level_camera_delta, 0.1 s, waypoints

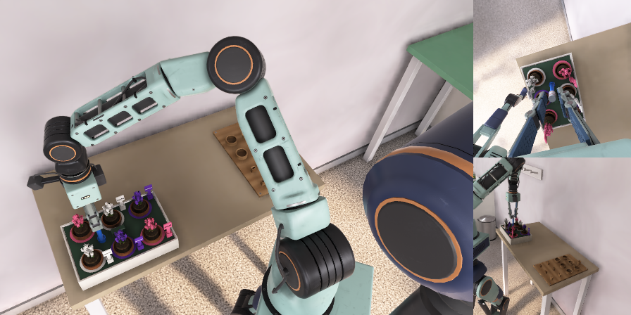R -281 858 502, 0 100 0, -49 0 87, 27. Base. Camera 1018, 6 77 64, 100 -7 0

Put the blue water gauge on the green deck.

R500483500500499500500 B500500500
